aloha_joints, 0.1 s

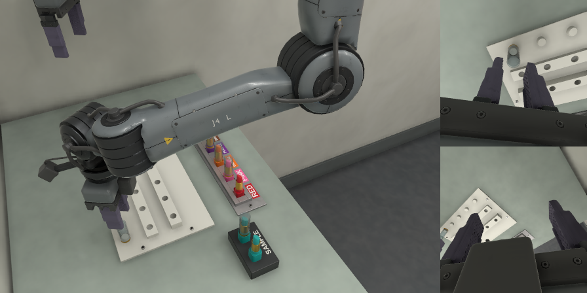R joints 28 -14 -26 69 2 -100 27, 534 22 264, 0 0 -100, 0 -100 0, 94. L joints -7 6 19 87 -46 -78 -151, 356 352 88, 0 0 -100, 3 -100 0, 30. Torso joints 676. Base. Camera 108 760 668, 9 -72 -69, -99 -11 -1
[-0.123, 0.108, 0.328, 1.513, -0.802, -1.367, -2.631, 0.32, 0.484, -0.246, -0.447, 1.199, 0.040, -1.737, 0.467, 1.00, 0.676, 0.000, 0.000, 0.000]

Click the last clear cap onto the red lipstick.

[-0.124, 0.154, 0.265, 1.455, -0.753, -1.300, -2.622, 0.32, 0.484, -0.246, -0.447, 1.198, 0.040, -1.737, 0.467, 1.00, 0.676, 0.000, 0.000, 0.000]
